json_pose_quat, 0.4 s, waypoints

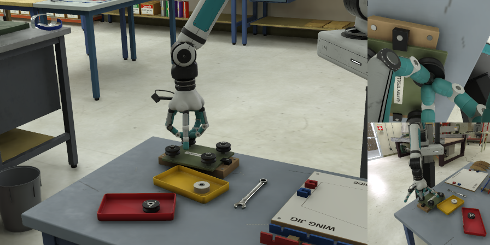R 600 -40 60, -1 5 -100, -100 -1 1, 8, tips 0 -12 132, 110 -36 130, 7 10 132, -8 9 133, -112 -37 129. Base. Camera 965 1485 690, -21 -91 -35, -97 24 -4
{"arm": {"position": [0.600, -0.040, 0.060], "rotation": [0.014, -0.712, 0.702, 0.022], "gripper": 0.008, "thumb": [0.000, -0.012, 0.132], "index": [0.110, -0.036, 0.130], "middle": [0.007, 0.010, 0.132], "ring": [-0.008, 0.009, 0.133], "little": [-0.112, -0.037, 0.129]}, "base": [0.000, 0.000, 0.000]}

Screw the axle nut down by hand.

{"arm": {"rotation": [0.013, -0.799, 0.600, 0.023], "gripper": 0.009, "thumb": [0.000, -0.013, 0.132], "middle": [0.008, 0.010, 0.132], "ring": [-0.008, 0.010, 0.133]}, "base": [-0.001, 0.000, 0.000]}
